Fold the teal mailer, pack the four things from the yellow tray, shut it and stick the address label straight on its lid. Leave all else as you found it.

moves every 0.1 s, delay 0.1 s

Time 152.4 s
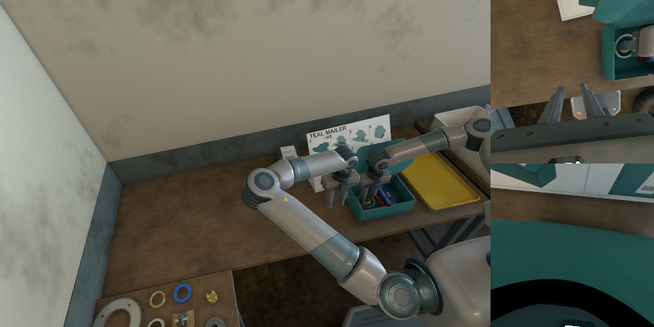C544 R613769449500600500599500517030e693674444 L567735421500600500599500517039e494651379

hold
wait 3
R502499500
R503499500
hold
hold
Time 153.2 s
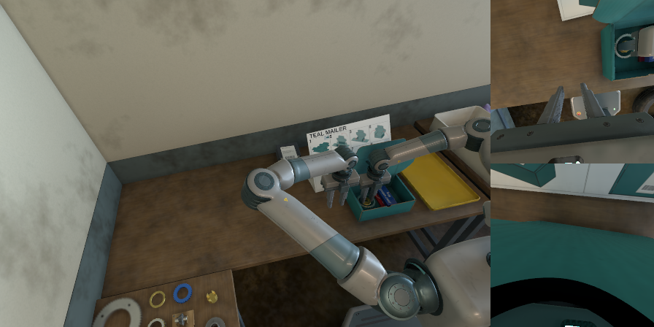C544 R613769449500600500599500517030e694674444 L567735421500600500599500517039e494651379

hold
hold
R501499499500500500510
R501499499500500500508
hold
hold
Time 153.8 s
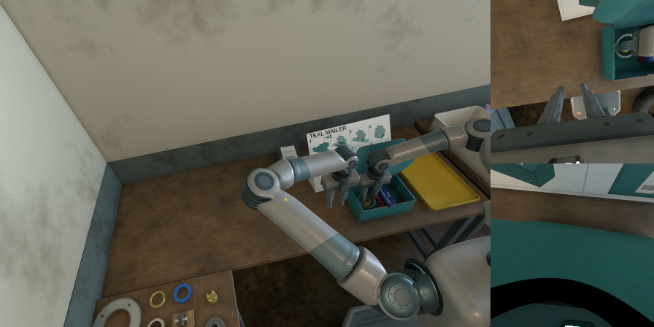C544 R613769449500600500599500517038e694674444 L567735421500600500599500517039e494651379

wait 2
R500490499
R500473499
R501454499
R502440499e506465493
R505436496499501502500e514464491
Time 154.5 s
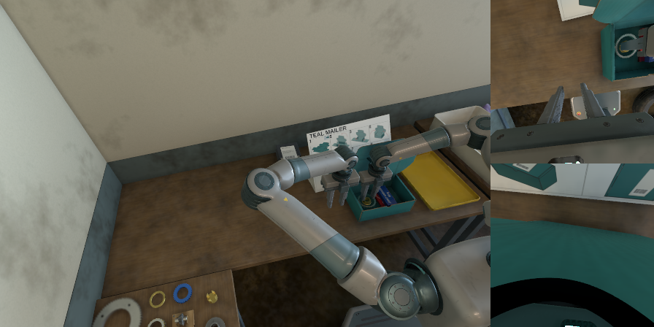C544 R613762449500600500599500517038e695670443 L567735421500600500599500517039e494651379

R509439492497503505500
R515447488494506508503
R520454484492509512500
R524460482490511515500
R527464481489512517500
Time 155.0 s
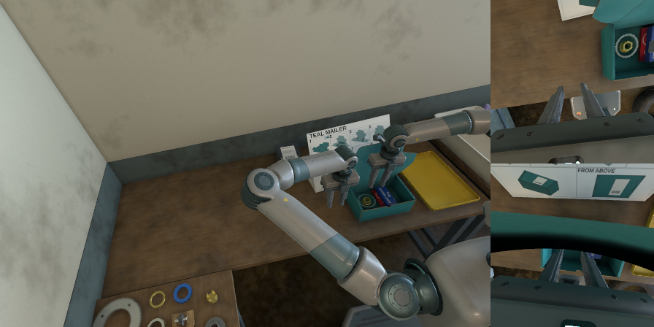C544 R617738446492600495599508511041e707659439 L567735421501600500599499517039e494651379

R529466485488512518500
R531468490488512518500e566513478
R532469496488512517503
R533471502489512517500
R534472507489512517500
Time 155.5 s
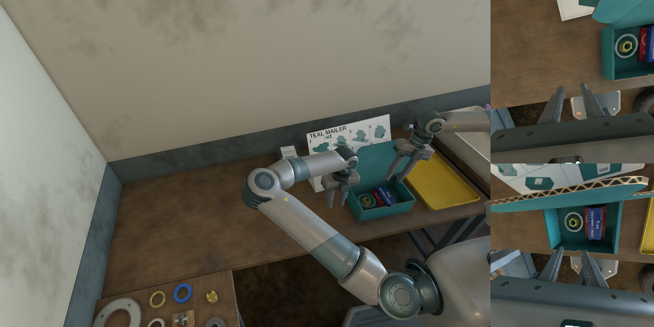C544 R630724441466592482594533490044e735662432 L567735421500600500599500517039e494651379

R535473512489512518500
R536473516488512518503 L508501502501502497500
R536473517488512517500 L521504506503506491500
R536474518489512517500 L534507509505510486500
R536473518489512517500e532518473 L541508511507512482500
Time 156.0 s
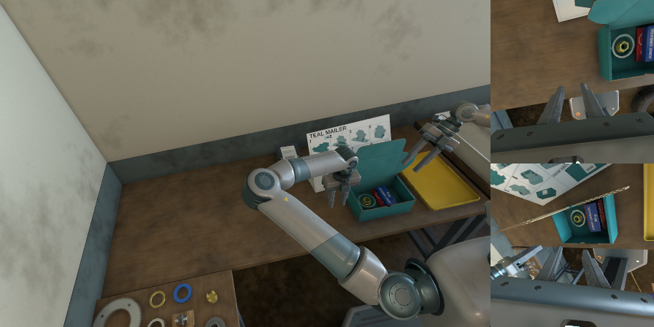C544 R644712447440576476579551467047e758672421 L570735422504600501599496514039e494652380

R532474520489512517503e527517476 L544509511507513481497
R526475524489512517500e519514482 L544508511507513480500
R516479529489513517500 L544508511507513480497
R505482534489513517500 L544508511507512480500
R495485537489512517500 L542507511507512481500e499529509
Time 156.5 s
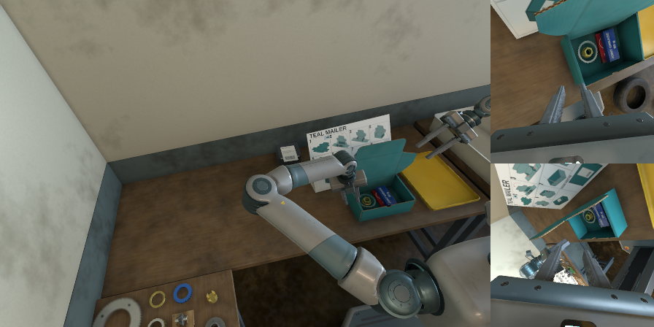C544 R657702457419555477557561444050e769679411 L588739428531595508595470494035e493663383

R488488537490511516500 L540506510506512482500
R488491530493508512503 L531504508505509485500
R492495518496505507500 L519502504
L508500501502502496500
hold
